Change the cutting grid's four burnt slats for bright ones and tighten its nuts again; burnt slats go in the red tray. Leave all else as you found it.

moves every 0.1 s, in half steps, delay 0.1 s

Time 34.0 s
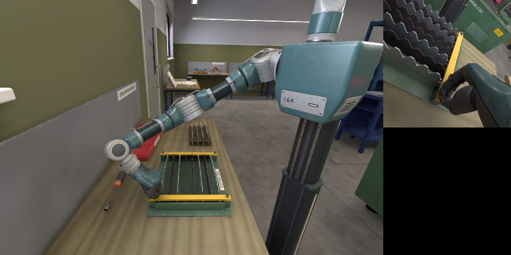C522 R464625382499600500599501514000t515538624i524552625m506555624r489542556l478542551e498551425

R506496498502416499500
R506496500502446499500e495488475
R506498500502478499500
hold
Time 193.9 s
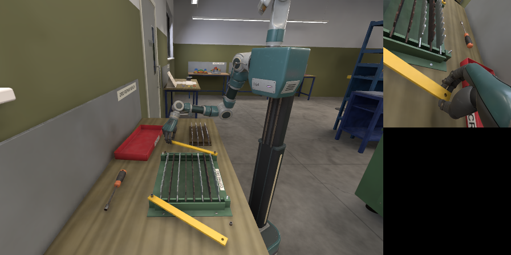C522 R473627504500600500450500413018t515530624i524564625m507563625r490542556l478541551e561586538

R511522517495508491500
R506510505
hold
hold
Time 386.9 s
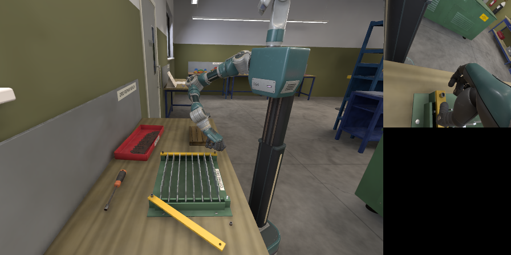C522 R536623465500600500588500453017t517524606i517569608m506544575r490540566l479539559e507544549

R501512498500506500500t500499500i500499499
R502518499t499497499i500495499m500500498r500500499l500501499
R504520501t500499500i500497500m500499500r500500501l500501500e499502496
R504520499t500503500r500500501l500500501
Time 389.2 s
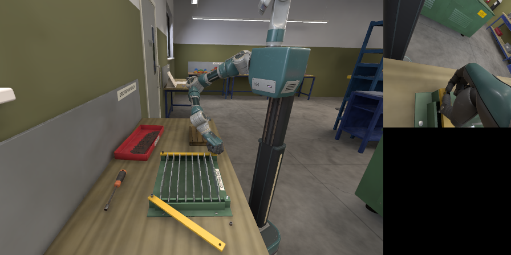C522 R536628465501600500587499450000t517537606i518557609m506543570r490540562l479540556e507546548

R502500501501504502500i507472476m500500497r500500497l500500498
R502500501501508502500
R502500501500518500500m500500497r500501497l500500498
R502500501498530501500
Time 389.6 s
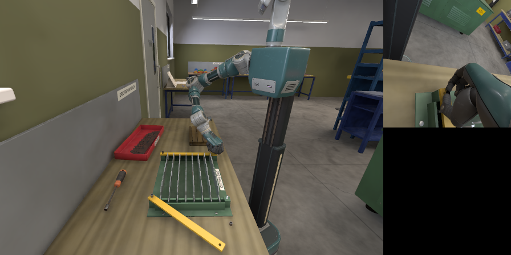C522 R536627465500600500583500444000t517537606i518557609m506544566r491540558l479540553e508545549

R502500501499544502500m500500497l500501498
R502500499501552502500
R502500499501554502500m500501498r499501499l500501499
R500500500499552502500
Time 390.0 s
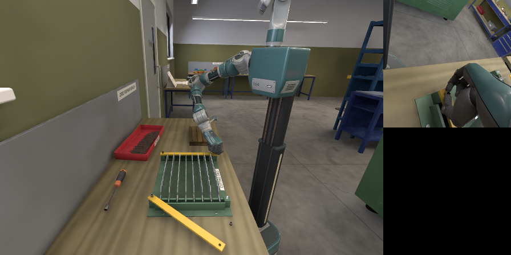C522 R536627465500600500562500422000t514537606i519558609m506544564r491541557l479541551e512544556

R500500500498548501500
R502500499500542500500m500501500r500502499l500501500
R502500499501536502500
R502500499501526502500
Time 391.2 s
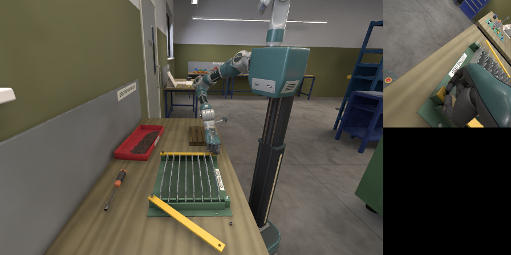C522 R535627465500600500524500403001t513536607i518558609m506545563r490543556l478542551e518546563

Rt501498500i500503500
Rt501498500i500503500
R502488499t502493501i499507499m500499504r500498504l500500501
R498466499t503493501i499505499m500500506r500499504l501498505
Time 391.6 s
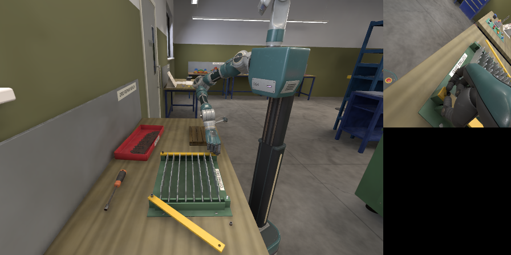C522 R536626465501600500524500403006t514532607i518562609m506545564r490543556l477542551e518546563

R496454499t503496499m500500506r500498507l501499503
R498456499t502500499m500500506r500499504l501498505
R499468498i500499500m500499505r500500503l500500503
R501484498m500500502r500500502l500500502
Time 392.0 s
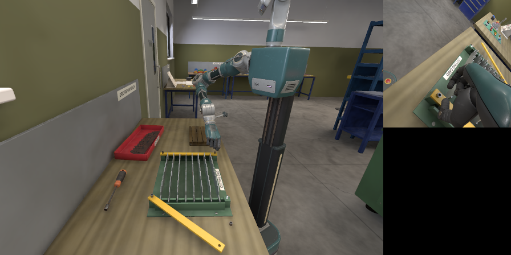C522 R535618465500600500524500403011t517529606i517565608m506544572r490541563l478540557e517542565

Rm500500501r500500502l500500502
Rm500499501
Rm500499501r500499501
R491498498500504500500m500500501r500499501l501499501
R470496498501510502500r500499501
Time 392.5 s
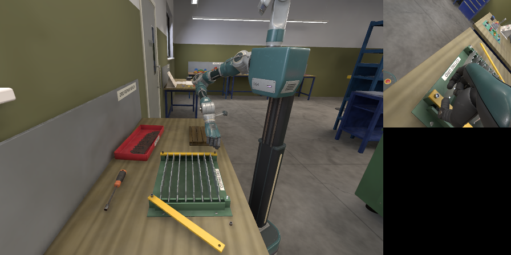C522 R534617465500600500523500403010t517529606i517565608m506543574r490540565l478540559e517542565

R443496498501516502500r500500501
R418498499500522500500
R397498497498528501500
R382500497498534501500
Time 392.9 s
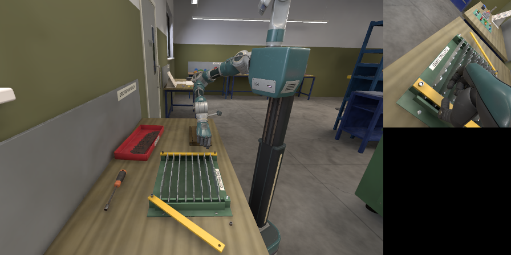C522 R517617465500600500508500400010t517529606i517565608m506544574r490540566l479539560e516539565

R374500498501536502500
R374498498501536502500
R376498497499536502500e482498480
R376498497499534502500
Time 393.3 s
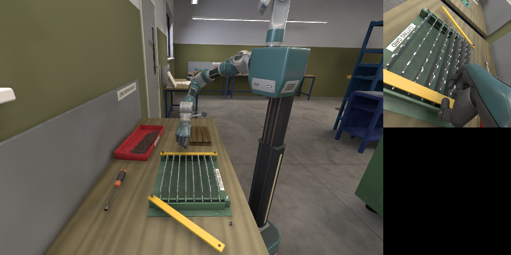C522 R485618464500600500478500403010t517529606i517565608m506544574r490540566l479539560e513539562

R382498497501532502500
R397498497501528502500
R426504497501522502500
R458514498501514502500
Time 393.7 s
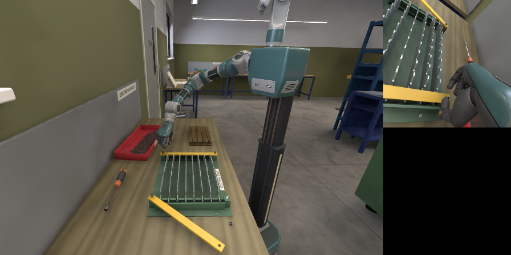C522 R465619464500600500460501409010t517529606i517565608m506544574r490540566l479539560e509541555

R481514499
hold
hold
hold
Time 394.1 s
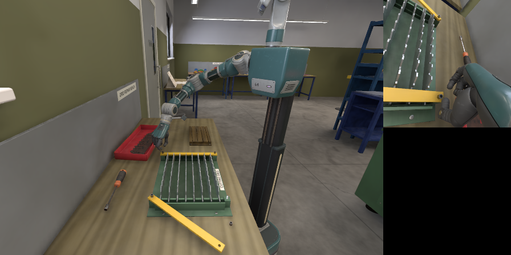C522 R463620464500600500459500409010t517529606i517565608m506544574r490540566l479539560e509542554

R504500499
R504502499500504500500
R504506499500524500500
R504512501500544500500
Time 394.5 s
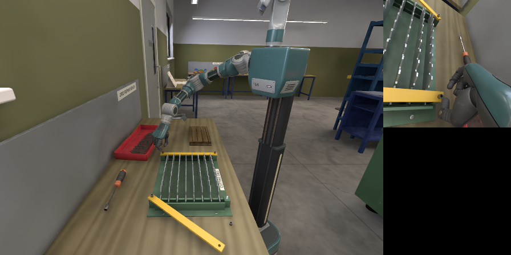C522 R463621464500600501448501415010t517529606i517565608m506544574r490540566l479539560e509543554

R502516501498552501500
R500516500498550501500
R500516500501532502500
R501518498501512502500
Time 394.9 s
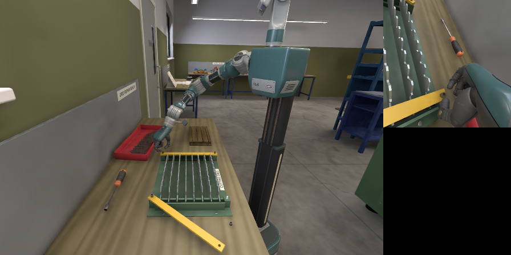C522 R463625464500600500426500433010t517529606i517565608m506544574r490540566l479539560e513550553

R502520499
R504518499
R504510499
hold
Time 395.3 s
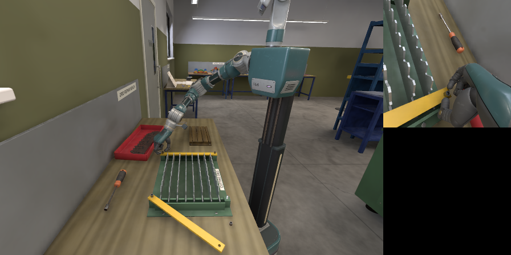C522 R463628464500600500425500433010t517529606i517565608m506544574r490540566l479539560e514552552

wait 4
R502498501
hold
hold
hold
Rt500505500i501495500
hold
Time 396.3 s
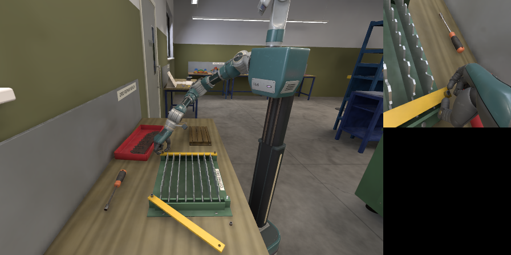C522 R463628464500600500425500433010t517529606i518564608m506544574r490540566l479539560e514552552

Ri500495500
Ri500495500
Rt500501500i500495500
Rt500502500i500500499
Rt500503500
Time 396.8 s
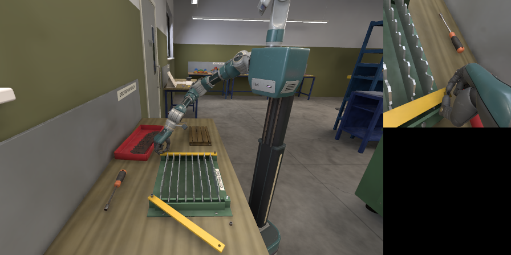C522 R463628464500600500425500433001t517536607i518559608m506544574r490540566l479539560e513552552

Rt500503500
Rt501503497i501493497r500500499
Rt502514491i504482490m500500497r500500497l500500498
Rt504523483i506475482
Rt504525481i507474479m500500497r500500497l501500497
Rt504526480i507473478m500500497r500500497
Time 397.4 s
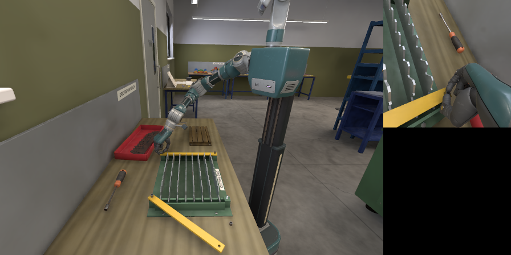C522 R463628464500600500425500433000t518537606i518557608m506544571r490540563l479539558e514552552

R504500499500502500500m500500497r500500497l501501497
R504500499m500500497r500500497
R504500499500504500500m500500497r500500497l500500498
R504500499500510500500m500500497l500500498
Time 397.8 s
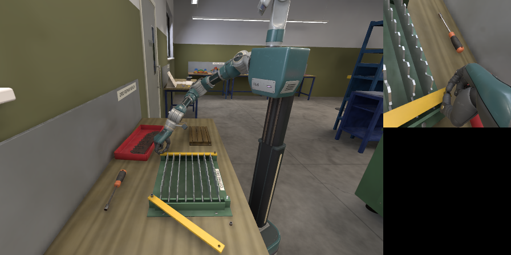C522 R463628464500600500425500434000t518538606i518558609m507544568r490540560l479540555e514552552

R504500499500518500500m500500497r500501498l500500498
R504500499500530500500
R504500499500542500500i507473477m500501498r499501498l500501499
R504500501500550500500
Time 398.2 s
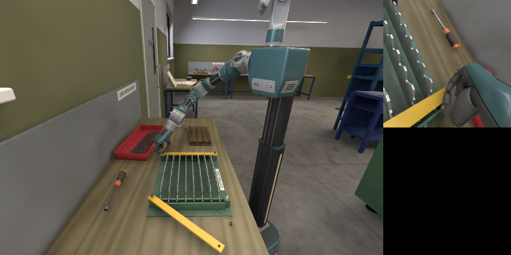C522 R463628464500600499414500448000t517538606i518558609m507544564r490541558l479540552e516557550

R504500501500554500500e510532472
R504500501502552499500m500500499r500502499l500501499
R504500499502548499500
R504500501500542500500
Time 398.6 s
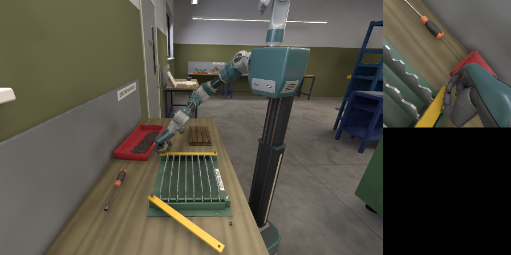C522 R463628465500600500401500484000t516538606i518558609m507545563r490542556l478541551e518563544

R504500501500536500500
R504500501500526500500
R504500501502514499500
hold
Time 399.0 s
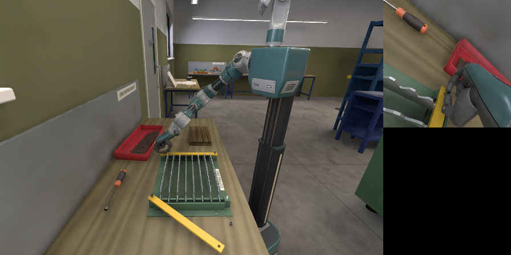C522 R463628465500600499400500506000t515538606i518559609m507545563r490543556l478542551e520567540

hold
R502500501500500500500t506520486i505477484
Rt502507496i502491496
Rt500499500i500501500
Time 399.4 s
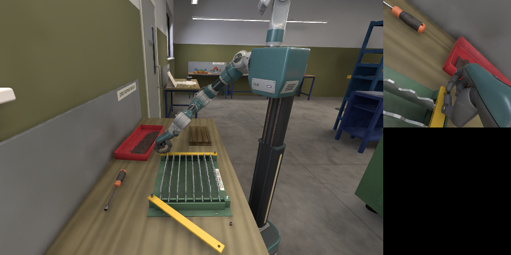C522 R463628465500600500400500507000t515537606i519558609m507545563r490543556l478542551e520567540

hold
R504500499t500498500i499503500
R504494499t500497500i499503500
R502476501t500494500i499505499m500500502r500499501l500499501
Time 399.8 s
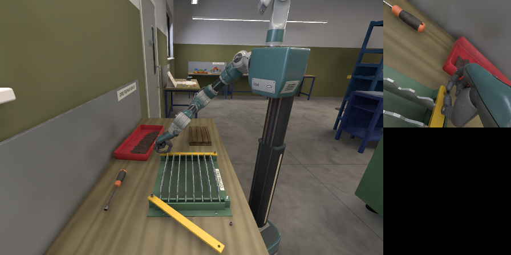C522 R463628465500600500400500508004t515535606i518562609m507545563r490543556l478542551e520567540

R503458503t501493501i499505499m500499506r500499502l501498503
R503452503t502496500i500503499m500498507r500498506l501498505
R504460501i500500499m500499507r500499504e486484510
R502476501i500499500m500500505
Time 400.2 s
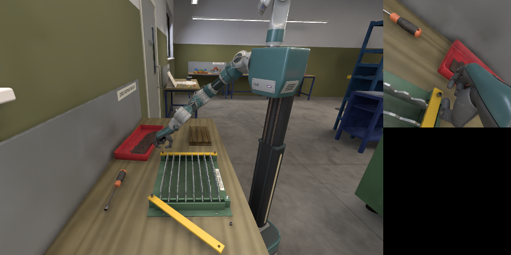C522 R463619466500600500400500507009t517529606i518565608m507543570r490541561l479539556e518564542

R502490499m500501504r500498503l500500502
hold
Rr500499503l500500502
hold
Rt501497505i500504506m499500505
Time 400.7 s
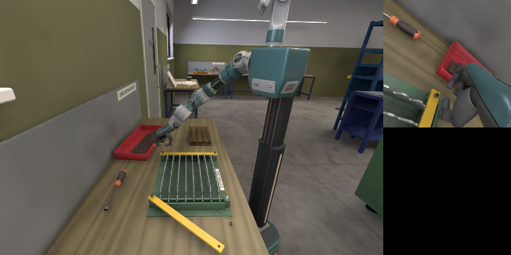C522 R463618466500600500400500507010t517530606i517565608m507544574r490539564l478539558e517564542

Rt501486514i498516515m499503521r500501501
Rt502471517i502530516m498524542r500501501
Rt499466511i504532508m500549542r500501501l500500501
Rt498474503i506519502m500550527
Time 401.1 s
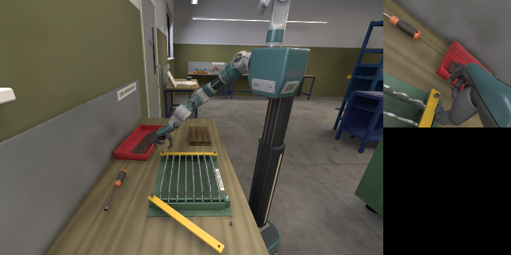C522 R463618466500600500400500507077t518496625i520600625m505578622r490540566l478539559e517564542

Rt497487499i505510499m502536507
Rt498495499m501519501
hold
Rl501500500
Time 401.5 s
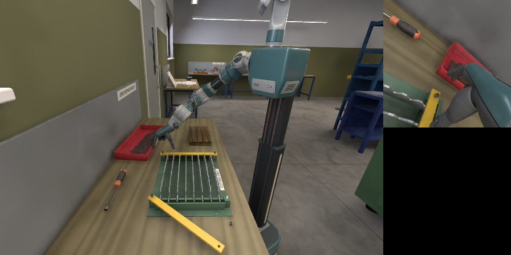C522 R463618466500600500400500507096t515488623i523604625m506605626r490540566l478539559e517564542

R502496499t500503501i500497501m500497500
R504478499t500508502i500492501m500491500
R507460496500492500500t500511501i500489500m500489500
R519460486500464500500t500512500m500489500
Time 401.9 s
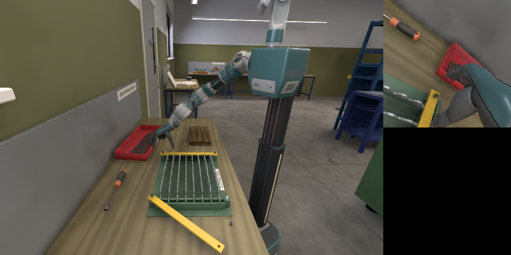C522 R464614465500600500400500505085t515496625i523595627m506597626r490540566l479539559e516562543

R535470477500434500500t500510499i501496498m500488500
R543482470500418500500t500510500i501494499m500488500
R545494468499414498500t500512500i500488500m500488500e489454539
R544498466499412498500t500513500i500488500m500488500e486454529
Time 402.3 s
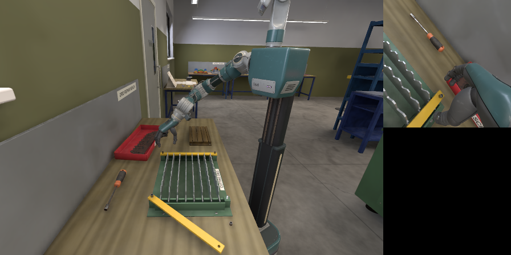C522 R472610460500600500413500451059t515510625i524586625m506582626r490540566l479539559e515554552

R544498466500412500500t500511500i500488500m500495500e483456520
R545498468500414500500t500503500i500495500m500494500
R545500468499414498500t500502500i500495500
R545500468499414498500t500499500i500499500m500499500
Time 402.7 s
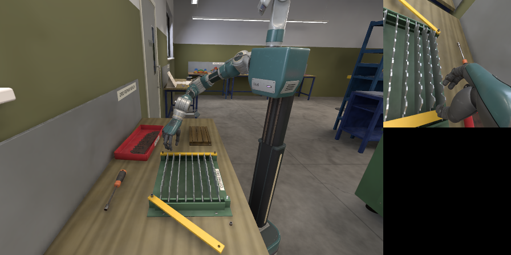C522 R482610452500600501468501405040t515518624i524574625m506573626r490540566l479539559e511546553

R542498467499414498500t500510498i499494499m500495498r500500499l500500499
R544498466499412498500t500501500i500498500m500499500r499500500l500500501
R546498465499412498500t500507499i500496500m500496499l500499500
R544498466500412500500t500498501i500501501m500502501r500500501l500500501
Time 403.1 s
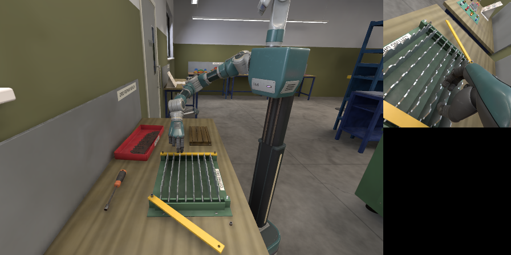C522 R490610446500600500524500403033t515523624i524571625m506571625r490540566l479539560e505545545

R544500466500412500500i500501500
R544500466499412498500
R545498468502414499500
R545498468502414499500
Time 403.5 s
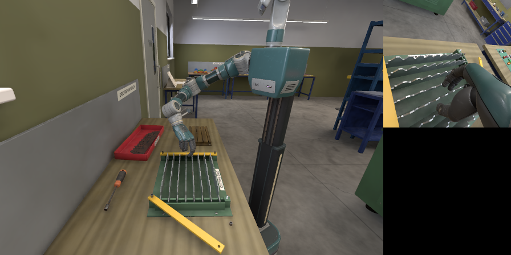C522 R499610439500600500578500437035t515522625i524572625m506573626r490540566l479539560e500548528

R544500466502412499500
R544498466500414500500e489494399
R545498468500414500500e493490400
R543498469502414499500e501490398
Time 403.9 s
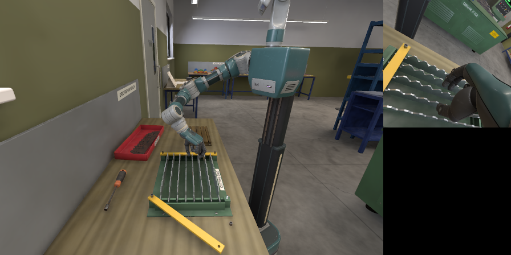C522 R508610432500600500600500498035t515522625i524572625m506573626r490540566l479539560e498548507

R544500466502414501500
R544500466501414502500
R545500468500416500500e518486407
R538498472502426499500e513468417
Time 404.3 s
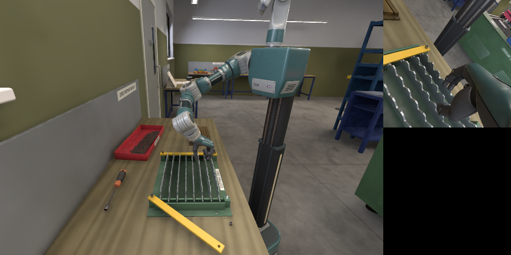C522 R518610425500600500581500558035t515522625i524572625m506573626r490540566l479539560e501546486

R531498476502440501500e513470431
R517498487500464500500e509486462
R509500495500488500500e504496486
R502500501
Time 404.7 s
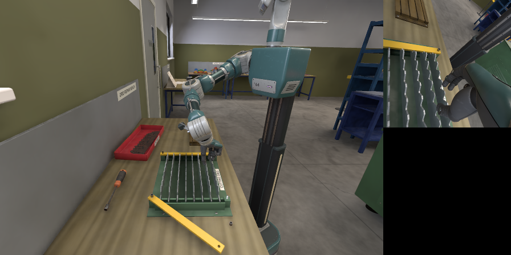C522 R522610422500600500561500580035t515522625i524572625m506573626r490540566l479539560e502542477

hold
hold
B503505500
B508514500
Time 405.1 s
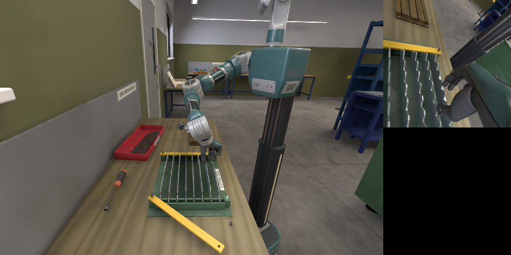C522 R522610422500600500561500579035t515522625i524572625m506573626r490540566l479539560e502542476

B514524500
B519533500
B523541500
B527548500
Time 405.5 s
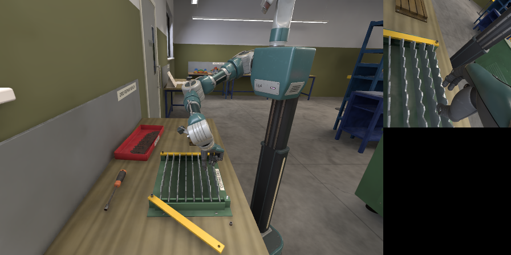C522 R522610406500600500561500579035t515522625i524572625m506573626r490540566l479539560e503542460

B529553500
B531556500
B532558500
B533558501
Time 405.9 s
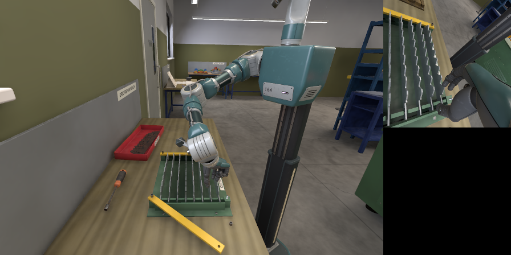C522 R522610375500600500561500579035t515522625i524572625m506573626r490540566l479539560e503542433

B532557500
B530553500
B527548500
B524542500
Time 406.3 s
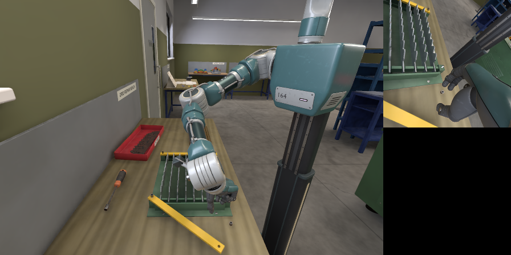C522 R522610351500600500561500579035t515522625i524572625m506573626r490540566l479539560e503542407

B519535500
B514526500
B509516500
B504506500
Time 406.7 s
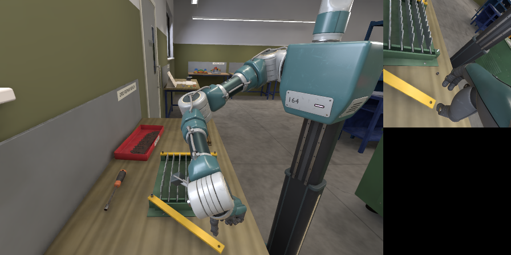C522 R523610337500600501561500579035t515522625i524572625m506573626r490540566l479539560e503542393

hold
hold
hold
hold
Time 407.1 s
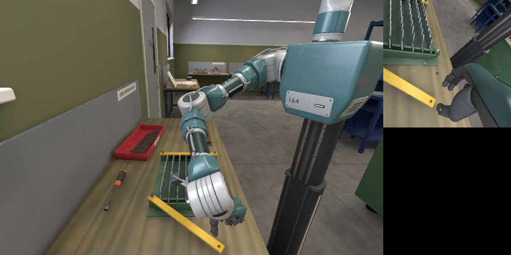C522 R522610338500600500561500579035t515522625i524572625m506573626r490540566l479539560e503542393

hold
hold
hold
hold
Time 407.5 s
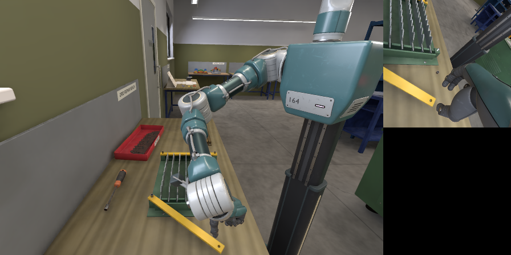C522 R522610338500600500561500579035t515522625i524572625m506573626r490540566l479539560e503542393

R504514501
R506528500
R506540500
R504544499
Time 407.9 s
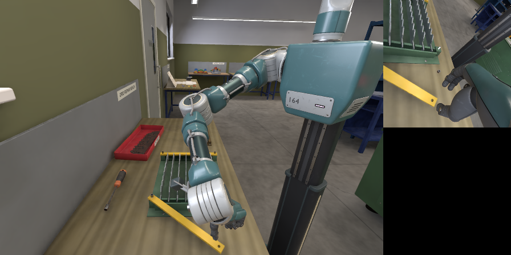C522 R523615338500600500561500579035t515522625i524572625m506573626r490540566l479539560e505544392

R502538499
R502526499
R504514501
hold
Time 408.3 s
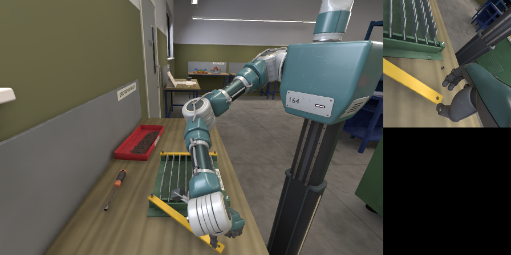C522 R523622338500600500561500579035t515522625i524572625m506573626r490540566l479539560e507547391

hold
hold
R501512498501498504500
R501526498504498507500
R504532499504500507500
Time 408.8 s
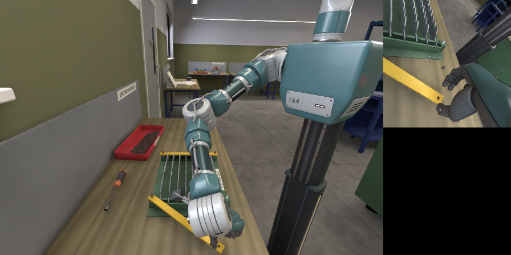C522 R523624338499600501561500580035t515522625i524572625m506573626r490540566l479539560e508548390

R504532499504500505500
R504528501
R502520501501500502500
R502510499
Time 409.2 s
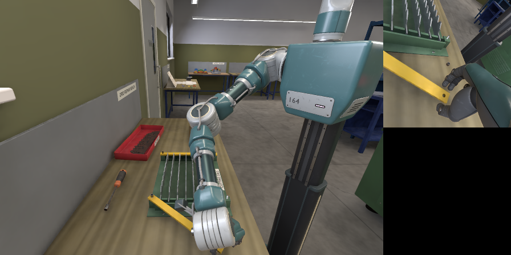C522 R523630338496600503561500580035t515522625i524572625m506573626r490540566l479539560e511551388

hold
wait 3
R502500501
hold
hold
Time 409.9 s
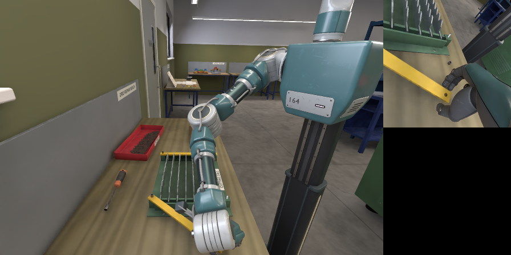C522 R523631338495600503561500580035t515522625i524572625m506573626r490540566l479539560e511551387

hold
Rt500506500i500496500m500494500
hold
Rt500506500i500496500m500494500
Rt500505500i500496500m500494500
Rt500505500i500496500m500494500
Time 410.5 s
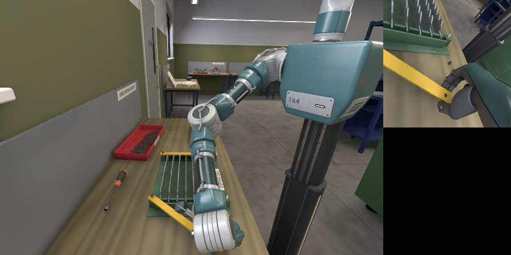C522 R523631338495600503561500580024t515528625i524568625m506566626r490540566l479539560e511551387

Rt500500499i500495500m500499499
Rt500500499i500495500
Rt500509498i500498499m500495498r500500499l500500499
Rt501522494i499494497m500489496r500500497l500500497
Rt503532488i498488495m500485494l501500497
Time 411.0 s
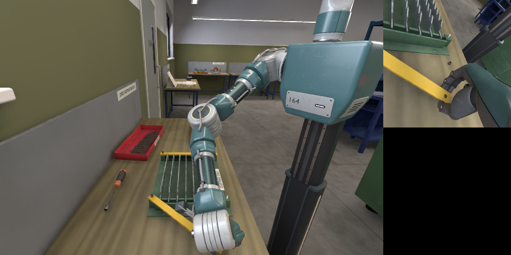C522 R523631338495600503561500580019t515529624i524564625m506564625r490540565l478539559e511551387

Rt503532487i498486495m499483493r500500497
Rr500500497l501501497
R502490501498500499500r500500497
R503474503494500493500r500500497l500500498
